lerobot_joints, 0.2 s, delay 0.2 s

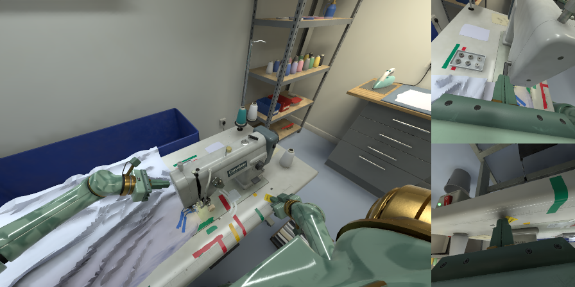R joints -24 -2 33 111 46 -53 155, 299 -434 19, 66 -15 -73, 7 99 -14, 0. L joints 65 25 -85 74 -74 47 103, 505 -21 163, 1 -82 -58, -100 -5 5, 0. Torso joints 389. Base. Head -28 42. Camera 123 -39 673, 66 -35 -67, -47 -88 0
{"right_j1.pos": -23.6, "right_j2.pos": -2.1, "right_j3.pos": 33.5, "right_j4.pos": 110.5, "right_j5.pos": 46.0, "right_j6.pos": -53.3, "right_j7.pos": 155.1, "right_grip.pos": 0, "left_j1.pos": 65.4, "left_j2.pos": 24.9, "left_j3.pos": -85.2, "left_j4.pos": 74.0, "left_j5.pos": -74.1, "left_j6.pos": 46.5, "left_j7.pos": 103.0, "left_grip.pos": 0, "t1.pos": 389.3, "forward.pos": 0.0, "left.pos": 0.0, "turn_left.pos": 0.0, "pan.pos": -27.9, "tilt.pos": 41.9}

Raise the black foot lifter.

{"right_j1.pos": -22.5, "right_j2.pos": -5.8, "right_j3.pos": 33.4, "right_j4.pos": 111.9, "right_j5.pos": 37.7, "right_j6.pos": -51.5, "right_j7.pos": 159.5, "right_grip.pos": 22, "left_j1.pos": 65.4, "left_j2.pos": 25.0, "left_j3.pos": -85.2, "left_j4.pos": 74.1, "left_j5.pos": -74.1, "left_j6.pos": 46.5, "left_j7.pos": 103.0, "left_grip.pos": 5, "t1.pos": 389.1, "forward.pos": 0.0, "left.pos": 0.0, "turn_left.pos": 0.0, "pan.pos": -27.9, "tilt.pos": 41.9}
